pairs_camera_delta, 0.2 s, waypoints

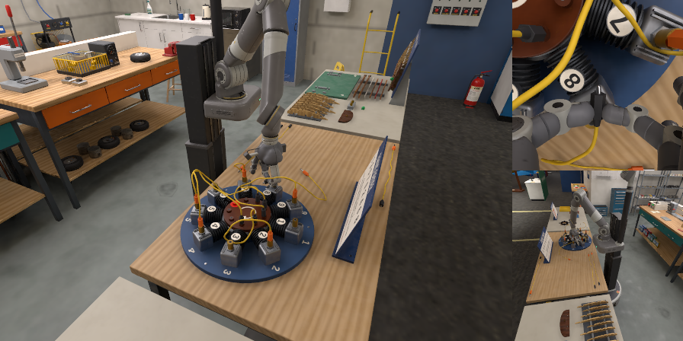R 50 40 1194, 0 83 55, -38 -51 77, 7, tips 0 -16 158, 30 95 177, 0 14 160, -30 95 177. Base. Camera 1644, 0 -83 -56

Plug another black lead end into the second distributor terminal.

position x=+2 y=+8 z=+6 rotation rx=+0.0 ry=-0.1 rz=+0.0 grip=-7 thumb thumb_x=+0 thumb_y=+5 thumb_z=-2 index index_x=+0 index_y=+0 index_z=-1 middle middle_x=+0 middle_y=-10 middle_z=-5 ring ring_x=+0 ring_y=+0 ring_z=+0 | base forward=+0 left=+0 turn_left=+0.0
